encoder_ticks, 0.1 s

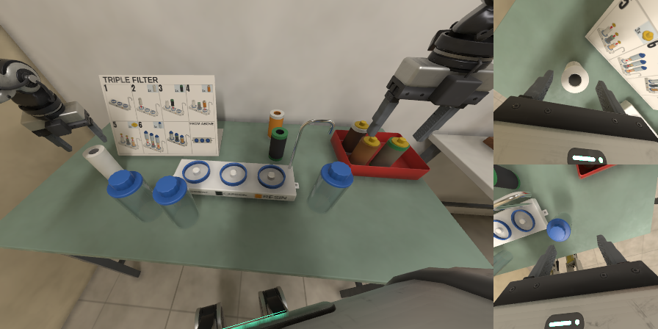R joints 129 84 -104 120 -74 109 60, 316 -364 291, 0 0 -100, -38 -93 0, 78. L joints 94 44 -101 56 -89 75 30, 604 388 159, 20 6 -98, 29 -96 0, 81. Torso joints 418. Base. Head -12 48. Camera 117 -16 490, 66 -14 -74, -21 -98 0
3519,3005,861,3414,1209,3290,2735,78,3119,2549,903,2689,1033,2899,2384,81,418,0,0,2048,1911,2593

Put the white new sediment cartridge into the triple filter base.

3518,3005,861,3414,1209,3289,2735,78,3116,2549,902,2689,1033,2895,2385,81,418,0,0,2048,1911,2593
